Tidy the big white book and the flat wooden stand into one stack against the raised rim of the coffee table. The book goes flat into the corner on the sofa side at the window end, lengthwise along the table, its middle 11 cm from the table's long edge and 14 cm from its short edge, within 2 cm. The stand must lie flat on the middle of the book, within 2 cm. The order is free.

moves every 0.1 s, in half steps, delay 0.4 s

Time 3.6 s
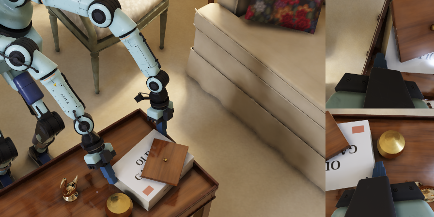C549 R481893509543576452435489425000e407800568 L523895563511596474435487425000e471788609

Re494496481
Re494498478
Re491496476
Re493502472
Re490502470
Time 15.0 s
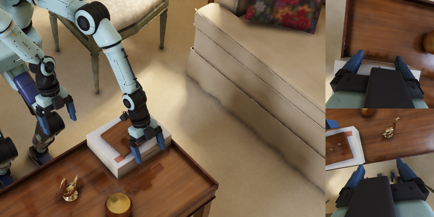C549 R435857541519594471423495436094e383740554 L513889536526590466421500438094e462780594

L449416544
L448424546
L460448533
L478474519
hold
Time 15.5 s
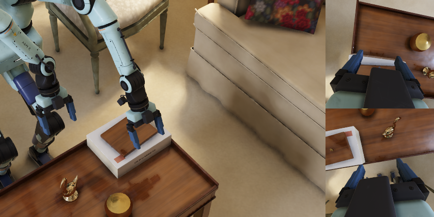C549 R435857541519594471423495436094e383740554 L509867540527590466421500439094e458758599

hold
hold
hold
hold
hold
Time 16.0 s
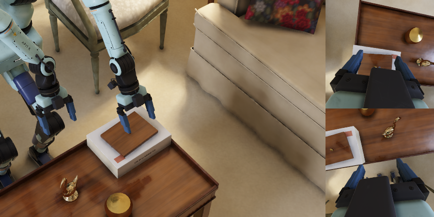C549 R435857541519594471423495436094e383740554 L503859545527590466421500439094e454749602

hold
hold
hold
hold
hold
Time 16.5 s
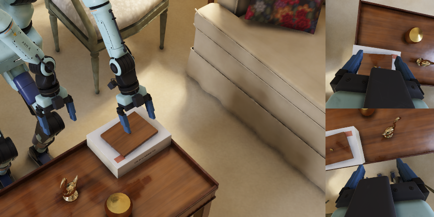C549 R435857541519594471423495436094e383740554 L502859545526590466421500439094e454749602

hold
hold
hold
hold
hold
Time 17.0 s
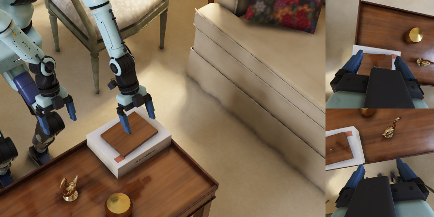C549 R435857541519594471423495436094e383740554 L502859545526590466421500439094e454749602

done
